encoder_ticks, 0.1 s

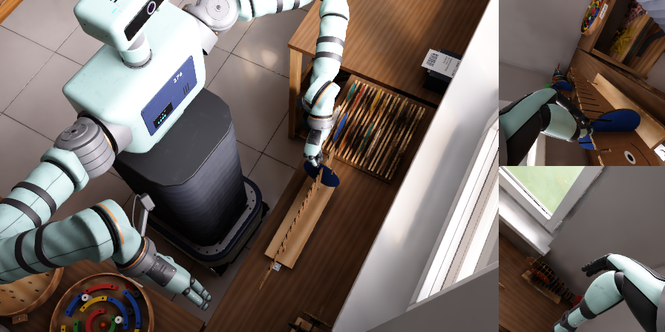R joints 119 100 -76 111 -112 101 -172, 430 -332 1279, 0 0 -100, 100 0 0, 81, tips 13 -10 103, 18 89 104, 3 90 105. L joints 66 72 -78 123 75 -36 -5, 436 146 922, 34 2 -94, -14 99 -3, 0, tips 12 -33 105, 14 -45 106, 5 -37 59. Torso joints 272. Base. Camera 649 -350 2091, -28 30 -91, 81 58 -7
3401,3184,1183,3311,769,3199,90,81,13,-10,103,18,89,104,3,90,105,2804,2869,1163,3444,2901,1639,1990,0,12,-33,105,14,-45,106,5,-37,59,272,0,0,2048

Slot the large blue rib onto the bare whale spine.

3401,3184,1183,3311,769,3200,90,81,13,-10,103,18,89,104,3,90,105,2786,2854,1160,3433,2873,1640,1996,0,13,-37,104,14,-40,104,5,-37,59,272,0,0,2048
